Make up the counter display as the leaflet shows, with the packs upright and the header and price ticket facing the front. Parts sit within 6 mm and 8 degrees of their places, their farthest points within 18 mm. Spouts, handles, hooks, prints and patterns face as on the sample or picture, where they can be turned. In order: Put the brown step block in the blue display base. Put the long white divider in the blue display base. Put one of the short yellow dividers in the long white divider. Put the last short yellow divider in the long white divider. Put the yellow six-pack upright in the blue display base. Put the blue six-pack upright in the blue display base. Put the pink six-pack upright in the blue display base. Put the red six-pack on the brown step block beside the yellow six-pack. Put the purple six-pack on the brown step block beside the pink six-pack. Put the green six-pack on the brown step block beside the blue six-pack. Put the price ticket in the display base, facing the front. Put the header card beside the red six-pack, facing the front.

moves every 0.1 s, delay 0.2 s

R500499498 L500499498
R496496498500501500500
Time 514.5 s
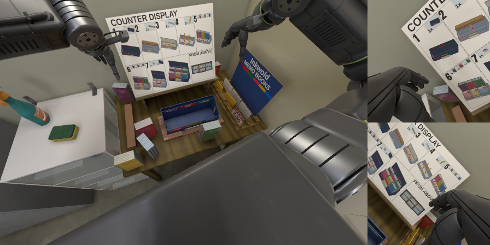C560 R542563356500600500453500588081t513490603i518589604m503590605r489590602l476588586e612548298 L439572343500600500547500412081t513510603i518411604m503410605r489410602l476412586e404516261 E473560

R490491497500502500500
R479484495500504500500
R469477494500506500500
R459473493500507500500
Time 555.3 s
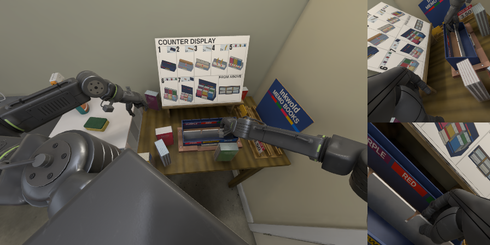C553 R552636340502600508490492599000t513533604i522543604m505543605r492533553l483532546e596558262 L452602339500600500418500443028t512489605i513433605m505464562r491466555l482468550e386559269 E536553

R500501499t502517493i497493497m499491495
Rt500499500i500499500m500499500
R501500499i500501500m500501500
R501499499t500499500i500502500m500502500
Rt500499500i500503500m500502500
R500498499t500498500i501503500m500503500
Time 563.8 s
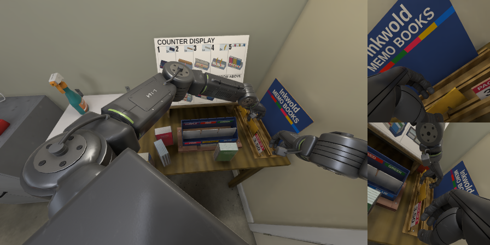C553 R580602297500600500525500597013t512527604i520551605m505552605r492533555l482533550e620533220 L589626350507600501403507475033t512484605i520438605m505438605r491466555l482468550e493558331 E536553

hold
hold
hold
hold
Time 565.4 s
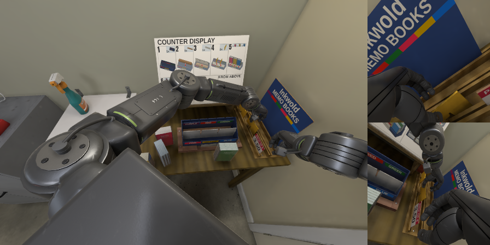C553 R580602298500600500525500597013t512527604i520551605m505552605r492533555l482533550e621533220 L593630351508600502403509476026t513481605i520441605m505442605r491466555l482468550e498563327 E536553

L499507499t500495500i500506500m500505500
Lt500495500i500506500m500505500
Lt500495500i500506500m500505500
Lt500494500i500506500m500505500
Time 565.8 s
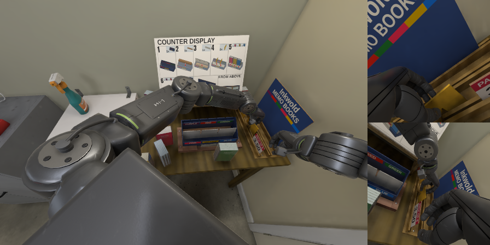C553 R580602298500600500525500597013t512527604i520551605m505552605r492533555l482533550e620533220 L592636351508600502404509475015t513475605i520448606m505447605r491466555l482468550e499567325 E536553

Lt500494500i500506500m500505500
Lt500494500i500505500m500505500
Lt500497499i500503499m500501499
Lt501485494i498508496m499506496r500500499l500499499
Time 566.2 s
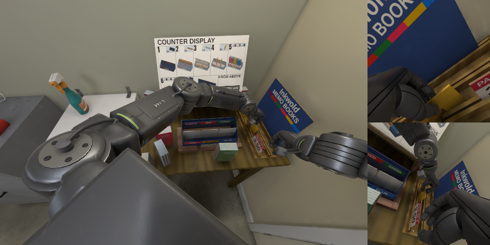C553 R580602298500600500525500597013t512527604i520551605m505552605r492533555l482533550e620533220 L593636351508600502404509475002t513469605i520455606m505453605r491466555l482468550e499567325 E536553

Lt503473486i496512494m499511493r500500497l501500498
Lt506465479i496514492m499515490l501500498
Lm499515491l501500498
Li497517491m499516491r500500498l501500498
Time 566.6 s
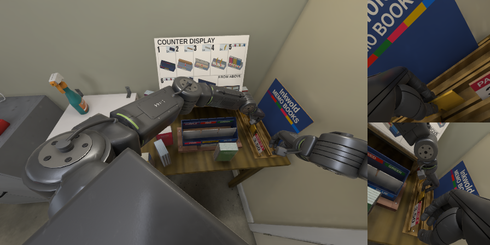C553 R580602298500600500525500597013t512527604i520551605m505552605r492533555l482533550e620533220 L593636351508600502404509475000t511467605i519459605m505455605r491466554l482467549e499567325 E536553

Lt507468481r500500498
Ll501501498
Lt506468481i494519490m499517490
hold
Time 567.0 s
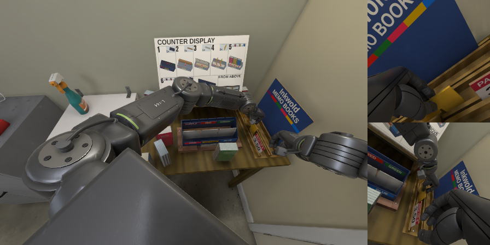C553 R580602298500600500525500597013t512527604i520551605m505552605r492533555l482533550e620533220 L593636351508600502404509475000t512465604i521457606m504455605r492466552l483467547e499567325 E536553

hold
hold
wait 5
L498489499
L498479499
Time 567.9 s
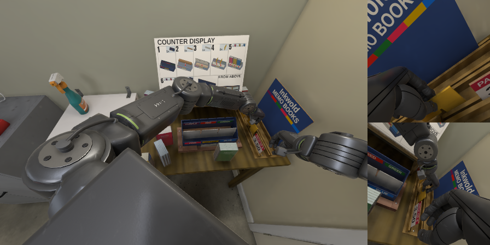C553 R580602298500600500525500597013t512527604i520551605m505552605r492533555l482533550e620533220 L593636351508600502404509475000t512465604i520457606m506455605r492466551l483468545e499567325 E536553

L497470498e494480508
L495465497500501500500e492476510
L486457495500501499500
L476452491501502498500
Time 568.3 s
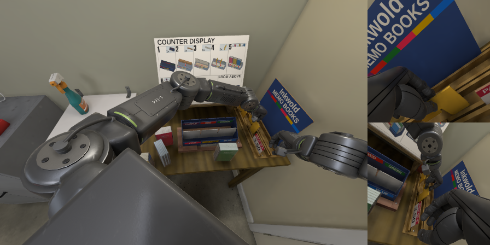C553 R580602298500600500525500597013t512527604i520551605m505552605r492533555l482533550e620534220 L592629351508600503404509475000t512465604i520457606m506455605r492466551l483468545e498564327 E536553

L463451488501502497500
R498499500 L453456485501501496500
L444463483501501496500
L440470482501502496500e437479512
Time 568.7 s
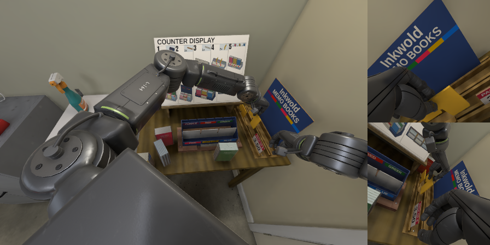C553 R580602298500600500525500597013t512527604i520551605m505552605r492533555l482533550e620533220 L584613348511599504403512477000t512465604i520457606m506455605r492466551l483468545e488552333 E536553

L437477482
L435484483500503499500
L434491484499504500500
L433498485498505502500
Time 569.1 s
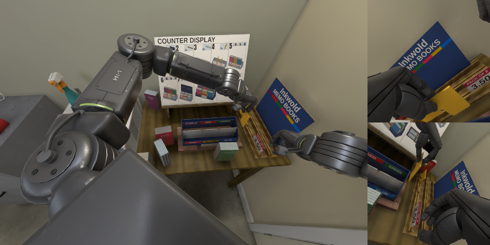C553 R580601298500600500525500597013t512527604i520551605m505552605r492533555l482533550e621533220 L565602342516599506404517479000t512465604i520457606m506455605r492466551l483468545e466543338 E536553

L434505488498506503500
L435511489498506504500e442500486
L438518492498506503500e448502484
L443523494498505503500e452508482
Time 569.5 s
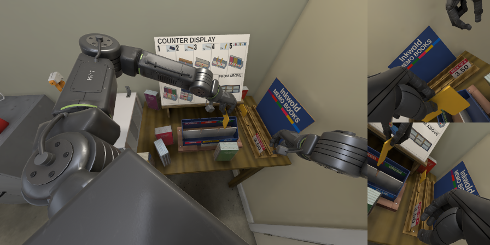C553 R581601298500600500525500597013t512527604i520551605m505552605r492533555l482533550e621533220 L542602338515599504402515484000t512465604i520457606m506455605r492466551l483468545e443542336 E536553

L456526496499504502500e467508486
L470524498e478509490
L485515499500502501500
hold
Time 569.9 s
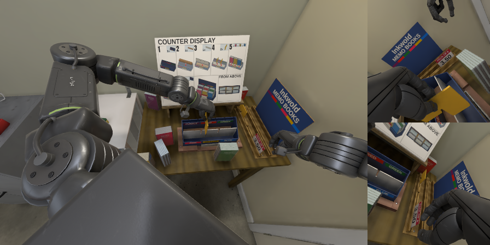C553 R581602298500600500525500597013t512527604i520551605m505552605r492533555l482533550e621534220 L524610336513599502401513489000t512465604i520457606m506455605r492466551l483468545e426545330 E536553

hold
hold
hold
hold
hold
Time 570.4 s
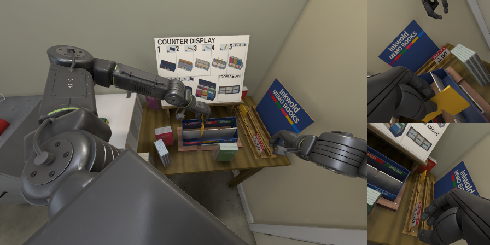C553 R581602298500600500525500597013t512527604i520551605m505552605r492533555l482533550e621533220 L522613336512599501401512491000t512465604i520457606m506455605r492466551l483468545e424546328 E536553

L501500499
hold
hold
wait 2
L501502499500494499500
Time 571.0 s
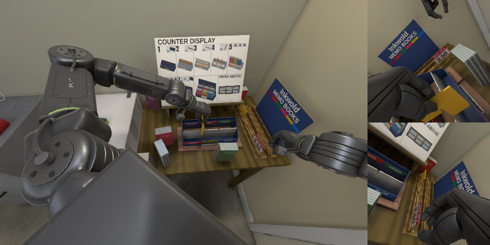C553 R581602298500600500525500597013t512527604i520551605m505552605r492533555l482533550e621533220 L522614336512599501401512491000t512465604i520457606m506455605r492466551l483468545e424546329 E536553

L502505499499490499500
L501511499499490499500
L501515499
L500518500
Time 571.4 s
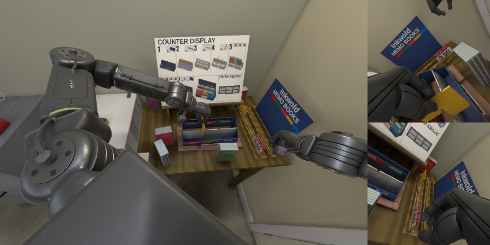C553 R581602298500600500525500597013t512527604i520551605m505552605r492533555l482533550e621533220 L522615336512599502402513483000t512465604i520457606m506455605r492466551l483468545e424548329 E536553

L500518500
L500514501501500500500
L499511500
L499508500
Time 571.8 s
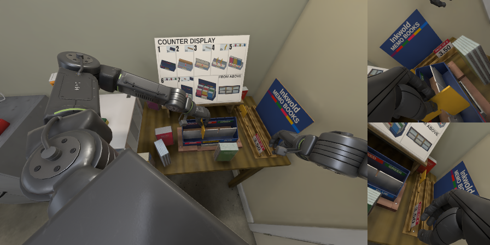C553 R581602298500600500525500597013t512527604i520551605m505552605r492533555l482533550e621533220 L522621336513599502403513480000t512465604i520457606m506455605r492466551l483468545e425551329 E536553

L499509500
L500510500
L500512499499500500500
L500513499
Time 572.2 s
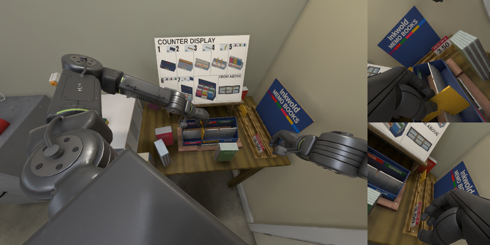C553 R581602298500600500525500597013t512527604i520551605m505552605r492533555l482533550e621533220 L522624337513599502403513480000t512465604i520457606m506455605r492466551l483468545e426553329 E536553

L500513499
hold
L500505499
hold
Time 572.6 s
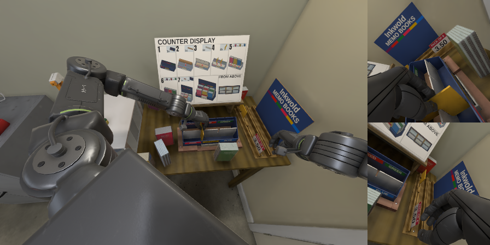C553 R581602298500600500525500597013t512527604i520551605m505552605r492533555l482533550e621533220 L522629337513599501403513480000t512465604i520457606m506455605r492466551l483468545e427555330 E536553

hold
hold
hold
L500499499t504478489i496513494m499511494l499500500
Lt501494498i499503499m500503499l499500500
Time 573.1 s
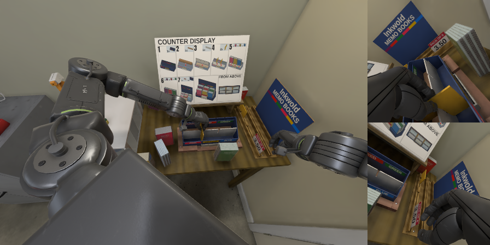C553 R581602298500600500525500597013t512527604i520551605m505552605r492533555l482533550e621533220 L522630337513599501403513480000t512465604i520457606m506455605r492466551l483468545e428555330 E536553

Lt500501500i499499500m499500500l501500500
L500499498t499501500i498497500m498499500l501500500
Lt500501500i500498500m499498500
L500498498t500501500i500497500m500497500
